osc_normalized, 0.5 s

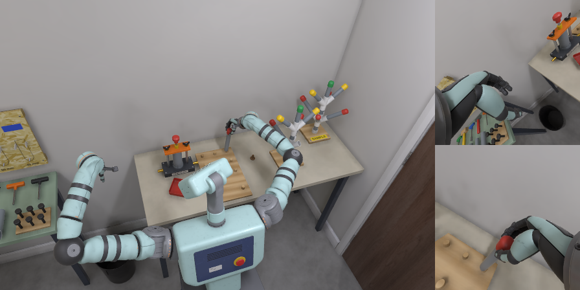R 694 -276 178, 6 33 -94, 100 -3 5, 25, tips 13 20 104, 20 56 105, 5 58 106. L 419 382 362, 0 0 -100, -100 0 0, 40, tips 12 -13 105, 20 -66 106, 5 -65 105. Base. Camera -509 231 1417, 65 -24 -72, -31 -95 3

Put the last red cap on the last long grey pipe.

[0.000, 0.004, -0.019, 0.000, 0.000, 0.000, 0.77, -0.005, 0.017, -0.001, -0.007, -0.005, 0.001, 0.000, 0.000, 0.000, 0.000, 0.000, 0.000, 0.000, 0.000, 0.000, -0.01, 0.000, 0.000, 0.000, 0.000, 0.000, 0.000, 0.000, 0.000, 0.000, 0.000, 0.000, 0.000]
